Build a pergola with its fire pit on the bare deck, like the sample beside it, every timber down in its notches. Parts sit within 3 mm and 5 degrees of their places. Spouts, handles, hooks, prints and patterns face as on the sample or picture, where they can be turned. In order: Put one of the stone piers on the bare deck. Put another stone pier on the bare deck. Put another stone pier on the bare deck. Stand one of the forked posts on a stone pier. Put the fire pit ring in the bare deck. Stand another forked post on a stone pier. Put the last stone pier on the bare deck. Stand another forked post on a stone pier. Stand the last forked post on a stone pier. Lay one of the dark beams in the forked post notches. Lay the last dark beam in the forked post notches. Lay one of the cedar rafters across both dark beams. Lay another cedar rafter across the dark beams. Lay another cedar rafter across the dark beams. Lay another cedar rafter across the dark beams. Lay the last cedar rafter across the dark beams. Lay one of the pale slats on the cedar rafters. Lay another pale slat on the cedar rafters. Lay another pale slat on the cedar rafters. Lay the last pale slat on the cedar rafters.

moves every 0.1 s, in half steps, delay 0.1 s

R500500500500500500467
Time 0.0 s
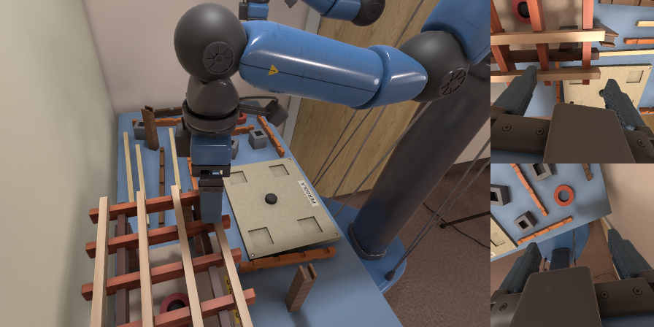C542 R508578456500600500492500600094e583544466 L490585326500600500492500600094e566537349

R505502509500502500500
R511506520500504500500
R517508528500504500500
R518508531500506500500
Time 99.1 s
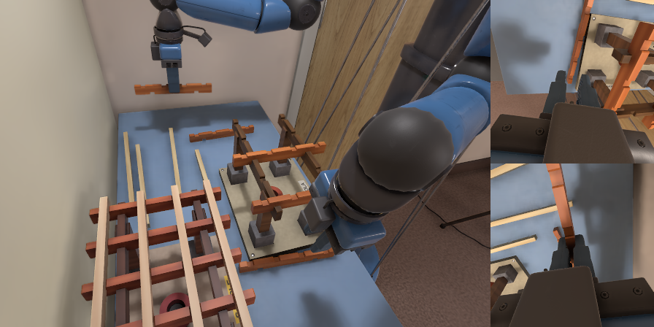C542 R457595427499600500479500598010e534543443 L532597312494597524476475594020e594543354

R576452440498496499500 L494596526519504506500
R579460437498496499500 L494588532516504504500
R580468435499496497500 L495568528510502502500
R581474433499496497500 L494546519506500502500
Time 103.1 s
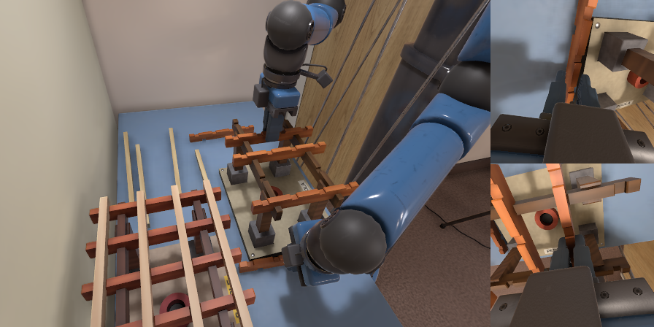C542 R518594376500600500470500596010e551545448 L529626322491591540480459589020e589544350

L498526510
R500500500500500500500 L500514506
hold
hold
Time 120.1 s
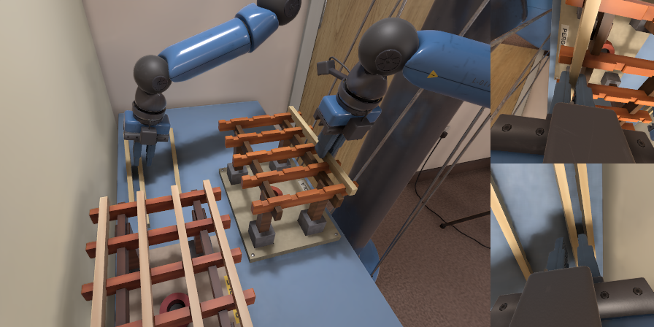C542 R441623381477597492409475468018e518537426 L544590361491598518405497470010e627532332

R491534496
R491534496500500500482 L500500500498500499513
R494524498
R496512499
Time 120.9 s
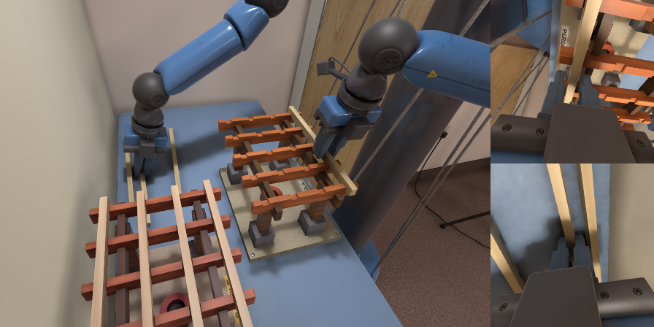C542 R439632381477597492409475468010e511532421 L544590361492598517405497470023e626532331

hold
hold
R506480500 L501480498
R512454503 L501458492500500500527
R522430505501500498500 L498454462496500499500
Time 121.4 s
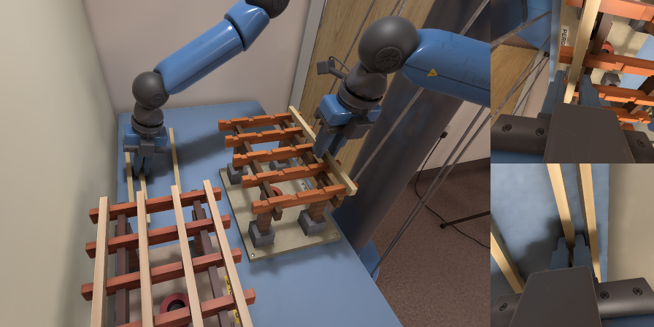C542 R440630380477597492409475468010e512534422 L544588361492598517405497470023e626532332

R529410508501502496500 L494460429493500497500
R536402506502502494500 L493472405489500496500
R540402503503500493500 L491484393486500492500
R546404497503500493500 L489492388486500492500
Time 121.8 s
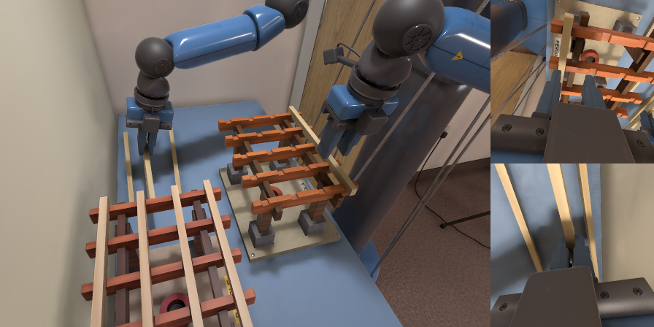C542 R446612382478597493408477468010e524540429 L543579347493599513405497470038e625534346

R552408493503502493500 L489496388486500492500
R560414490504502491500 L489500388485500494500
R571418485502502490500 L491502389487500495500
R580428478502502490500 L492504391
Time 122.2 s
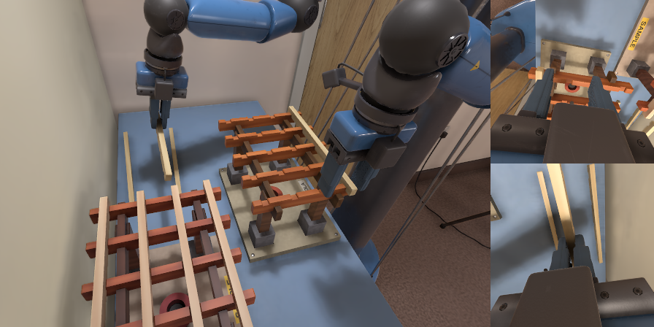C542 R457591380483598495407483468010e531542431 L540578323498600503405499470050e610539357

R586438474504502491500 L491506399
R591450468504502491500 L493512422
R595464463504500491500 L495516448
R598478460502500490500 L498510473
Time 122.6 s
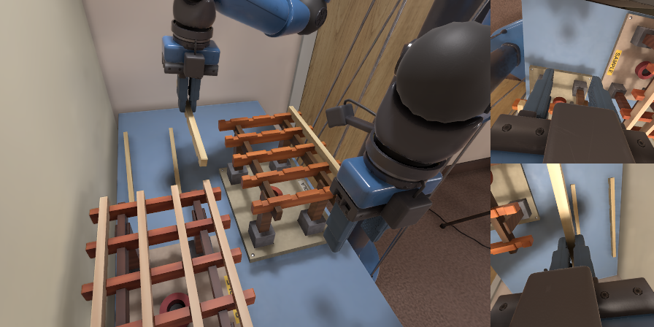C542 R475577375489599497405489470010e535543431 L539580302500600501405500470050e595543355

R597492457501502492500 L499502491
R587520462502502494500
R569546468502500494500
R541556480500500496500
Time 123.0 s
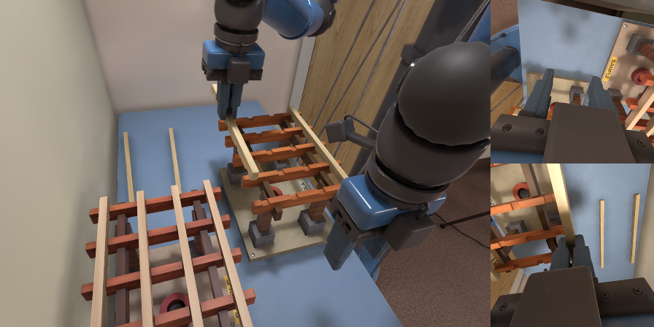C542 R495576366494600499405494470010e540543430 L538581299500600500405500470050e593543353

R514550493
R501530498
hold
hold
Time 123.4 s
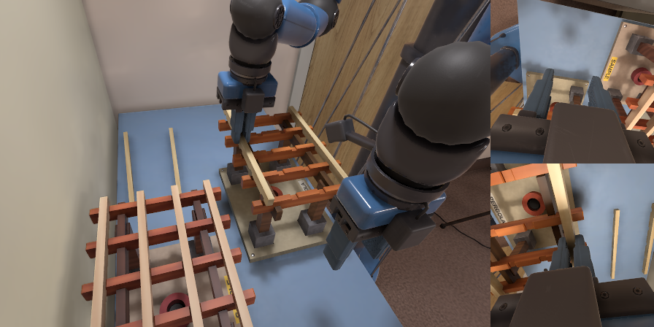C542 R501586363496600499405496470010e542543432 L538581299500600500405500470050e593543353

hold
R503500499502500494500
R503500499502500490500
R500500500502500490500
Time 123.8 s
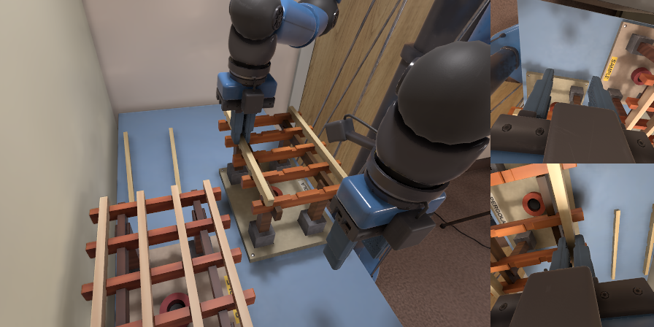C542 R501586363498600499405498470010e541543431 L538581299500600500405500470050e593543353

R499500502504500491500
R500498500502500494500
hold
hold
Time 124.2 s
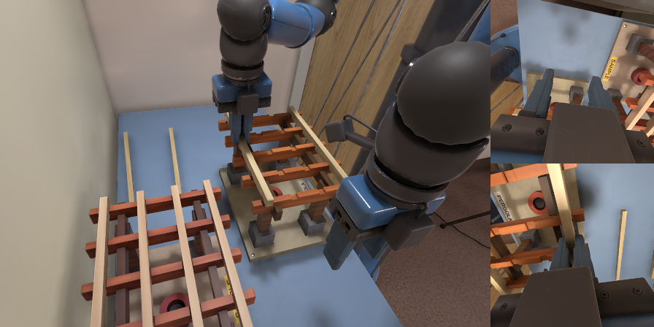C542 R501586363504600501405504470010e540543429 L538581299500600500405500470050e593543353

hold
R500502500
R499506502499500502500
R499510502
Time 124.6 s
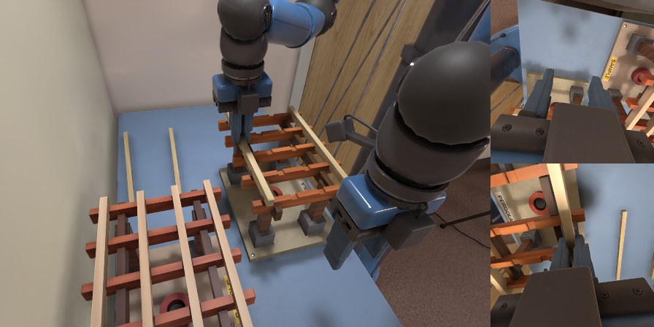C542 R501586363504600501405504470010e540543429 L538581299500600500405500470050e593543353

R500510500
R502510501
R502510501
R500510500
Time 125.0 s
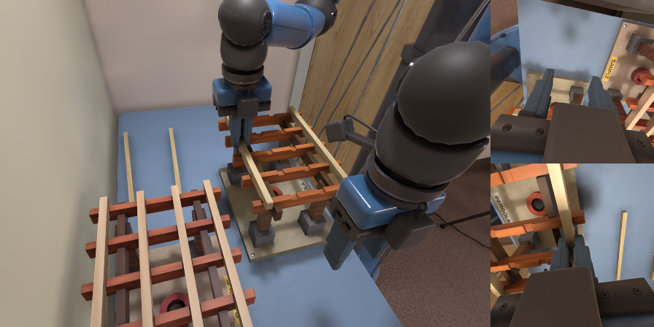C542 R501588363503600500405503470010e540543430 L538581299500600500405500470050e593543353

R500510500
R500508500
R500504500
R500500500
